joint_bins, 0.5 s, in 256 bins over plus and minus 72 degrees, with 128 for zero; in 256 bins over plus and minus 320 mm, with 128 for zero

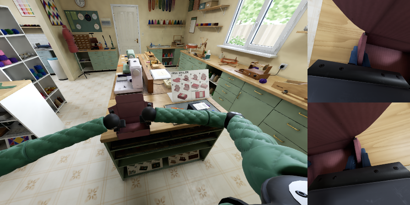R joints 57 42 -75 125 33 -91 79, 687 -106 40, 54 -2 -84, -6 -100 -1, 16. L joints 59 43 -79 123 33 -83 75, 700 100 22, 55 -4 -83, -6 -100 1, 9. Torso joints 687. Base. Head -14 36. Camera 146 -22 621, 78 -20 -59, -24 -97 0

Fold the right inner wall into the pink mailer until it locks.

129 128 127 128 128 128 128 11 128 128 128 128 128 128 128 0 128 128 128 128 128 128
